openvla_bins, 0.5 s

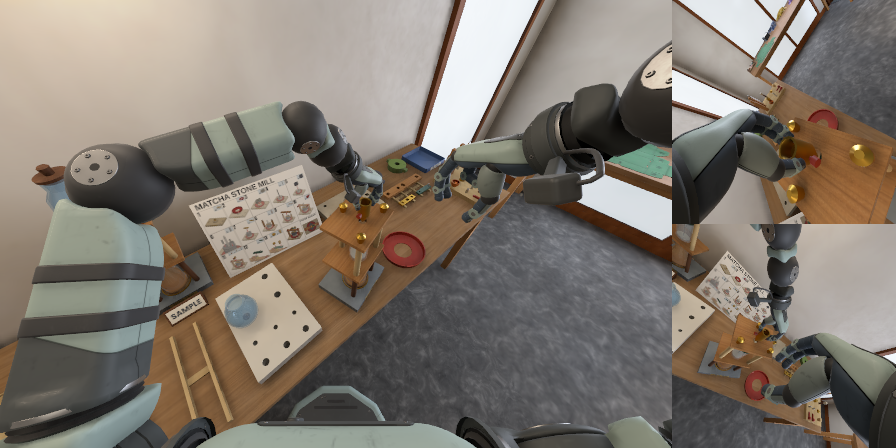R 169 -29 317, 0 65 76, -40 -70 60, 34, tips 13 16 104, 20 63 105, 5 63 105, -8 34 55. L 71 -51 545, -1 64 77, -85 39 -34, 25, tips 13 -19 105, 20 -57 105, 5 -56 105, -8 -36 47. Base. Head 0 49. Camera 781, 0 -66 -75

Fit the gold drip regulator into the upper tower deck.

128 128 128 128 128 128 108 128 128 128 128 128 128 128 128 128 128 128 128 128 135 137 129 127 127 33 128 128 128 128 128 128 128 128 127 128 128 128 128 128 128 128 128
